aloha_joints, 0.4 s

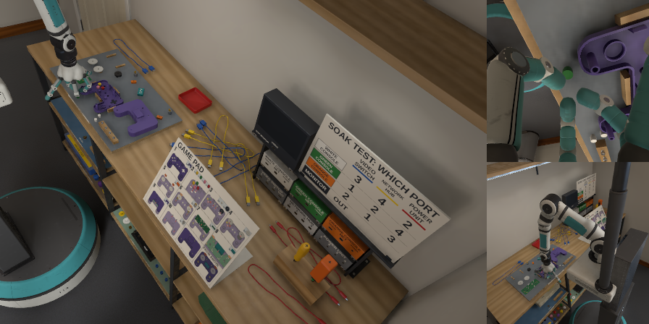R joints -19 48 122 -1 10 94, 434 133 857, 0 0 -100, 27 -96 0, 20, tips 0 -18 133, 113 -37 129, 10 14 133, -11 15 132, -113 -36 129. Torso joints 829. Base. Camera 40 -1109 1983, 51 37 -78, 73 -66 17
[-0.340, 0.843, 2.131, -0.012, 0.168, 1.645, 0.13, 0.000, -0.018, 0.133, 0.113, -0.037, 0.129, 0.010, 0.014, 0.133, -0.011, 0.015, 0.132, -0.113, -0.036, 0.129, 0.829, 0.000, 0.000, 0.000]

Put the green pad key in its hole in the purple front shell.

[-0.341, 0.925, 2.089, -0.016, 0.126, 1.651, 0.13, 0.000, -0.018, 0.133, 0.113, -0.036, 0.129, 0.010, 0.015, 0.133, -0.011, 0.015, 0.132, -0.113, -0.037, 0.128, 0.829, 0.000, 0.000, 0.000]
